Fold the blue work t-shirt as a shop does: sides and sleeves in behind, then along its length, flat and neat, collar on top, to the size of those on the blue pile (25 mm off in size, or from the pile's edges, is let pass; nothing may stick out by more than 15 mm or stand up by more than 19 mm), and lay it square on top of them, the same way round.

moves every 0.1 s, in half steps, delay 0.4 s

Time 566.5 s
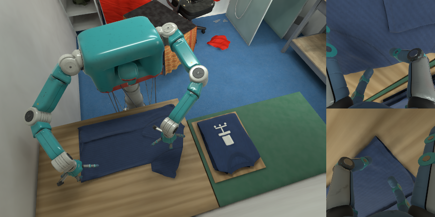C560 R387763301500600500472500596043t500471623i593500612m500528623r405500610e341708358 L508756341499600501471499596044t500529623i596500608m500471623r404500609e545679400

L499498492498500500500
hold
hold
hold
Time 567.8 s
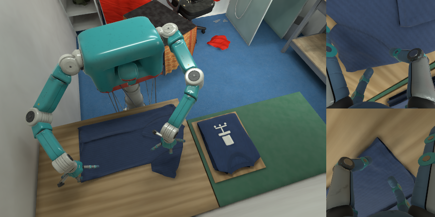C560 R387763300500600500472500596043t500471623i593500612m500528623r405500610e342708357 L508756334499600500472499596044t500529623i596500608m500471623r404500609e540681396

R527496490500494500500 L519496517500492500500 B501497481
R529496490500494500500 L521498519500494500500 B501496480
R533496489500492500500 L525498520500494500500 B502495480
R535498489498492500500 L528498522500492500500 B502494479
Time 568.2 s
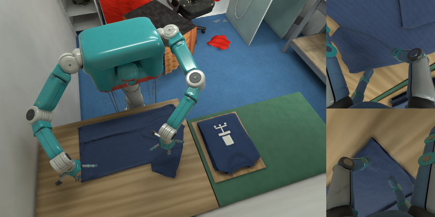C560 R384763302500600501474499597043t500471623i593500612m500528623r405500610e341708360 L506756333500600500474500597044t500529623i596500608m500471623r404500609e541680393

R538498486498492500500 L530498522500490500500 B501493480
R542496486500490500500 L532496524500490500500 B501492478
R538496486500492500500 L530496524500492500500 B502491476
R536498484500492498500 L528498522500492500500 B502490477
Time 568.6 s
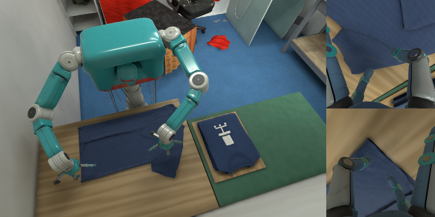C560 R382763303500600501475499597043t500471623i593500612m500528623r405500610e342709363 L504756333500600500475500597044t500529623i596500608m500471623r404500609e544679389

R540498484500490500500 L530498524502490500500 B501489480
R544496485500490500500 L534496527500490502500 B501488479
R541494488498492500500 L530496526500492502500 B502487477
R535496489498492500500 L525498520500492500500 B502486479
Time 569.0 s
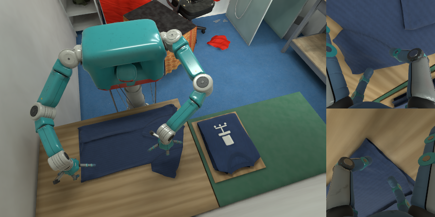C560 R381763303500600500476500597043t500471623i593500612m500528623r405500610e344709365 L504756332500600500476500597044t500529623i596500608m500471623r404500609e549678384

R536498484500492500500 L525498518500492500500 B502485482
R538496484500492500500e538502484 L530496522500492500500 B502485481
R533496489500492500500 L526496522500492500500 B502484483
R531496489500494500500 L523498521500494500500 B502483485
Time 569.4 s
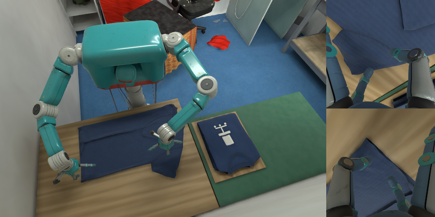C560 R382763303500600500476500597043t500471623i593500612m500528623r405500610e347708366 L504756333499600500476499597044t500529623i596500608m500471623r404500609e553677380

R527496490500494500500 L521498517500494500500 B502482486
R525496492498494500500 L518496515500494500500 B502482488
R521498495498496500500 L514496514500496500500 B503481489
R516498496500496500500 L512496510500496500500 B503481491
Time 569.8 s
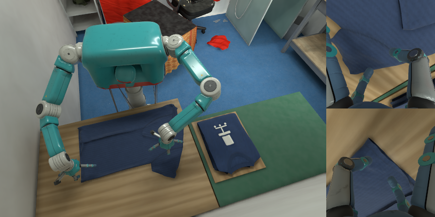C560 R383763302500600501475499597043t500471623i593500612m500528623r405500610e351708367 L505756333499600500474500597044t500529623i596500608m500471623r404500609e556676377

R513498494 L511498508 B503480496
R517496493500496500500 L513498508500496500500
R514496496 L509498507
R508496499 L505496505
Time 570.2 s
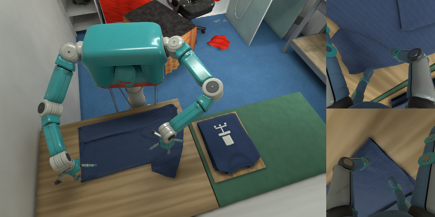C560 R383763303500600500475500597043t500471623i593500612m500528623r405500610e353707369 L505756334499600500474500597044t500529623i596500608m500471623r404500609e559675375

L503496504
R502498500
L500498502500498500500
hold
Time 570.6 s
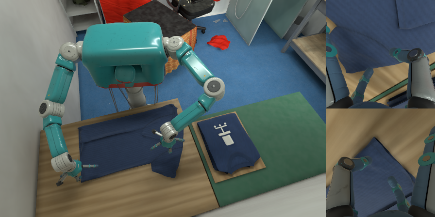C560 R386763302500600501473499596043t500471623i593500612m500528623r405500610e356706367 L507756335499600500472500596044t500529623i596500608m500471623r404500609e560675376

hold
R500498502 L502498498 B500500500
R500500502 L503498491
R497500505 L500496486
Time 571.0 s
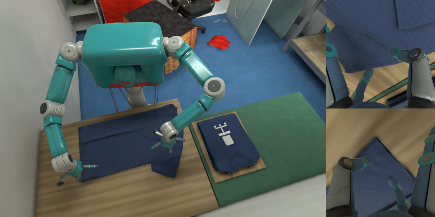C560 R386763301500600501473499596043t500471623i593500612m500528623r405500610e357706367 L508756335499600500472500596044t500529623i596500608m500471623r404500609e561674376

R506504497500498500500 L508498473
R507510493 L511504464
R506508499 L509506462
R501506504 L506506461
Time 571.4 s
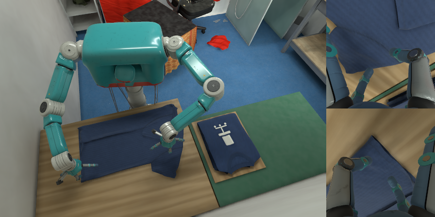C560 R385763303500600500473500596043t500471623i593500612m500528623r405500610e357706369 L507756335499600500472500596044t500529623i596500608m500471623r404500609e560675376

R496510503 L504508457498500498500
R496512501 L504514457
R498510500 L504516459
R498508502 L505516463
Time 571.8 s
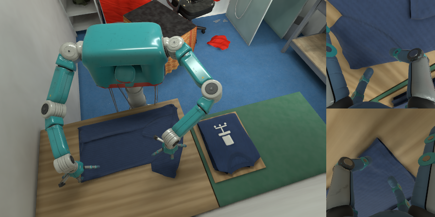C560 R387766301500600500472499596043t500471623i593500612m500528623r405500610e359706367 L510757326499600501472499596044t500529623i596500608m500471623r404500609e558676375

R500510502 L505516467
R500510500 L503518467
R500510500 L503520467
R500510500 L504524471
